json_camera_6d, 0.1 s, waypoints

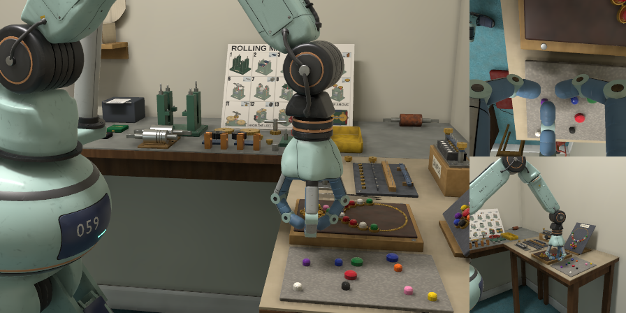R 116 115 865, 1 97 26, 81 14 -57, 19, tips 0 -17 132, 15 9 133, -15 9 133. Camera 367, -1 -97 -25
{"arm": {"position": [0.116, 0.115, 0.865], "rotation": [0.587, -0.217, 0.780, 0.809, 0.145, -0.569], "gripper": 0.019, "thumb": [0.000, -0.017, 0.132], "index": [0.015, 0.009, 0.133], "middle": [-0.015, 0.009, 0.133]}}

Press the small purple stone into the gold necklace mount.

{"arm": {"position": [0.106, 0.149, 0.830], "rotation": [0.575, -0.210, 0.791, 0.818, 0.136, -0.559], "gripper": 0.019, "thumb": [0.000, -0.018, 0.132], "index": [0.015, 0.009, 0.133], "middle": [-0.015, 0.009, 0.133]}}
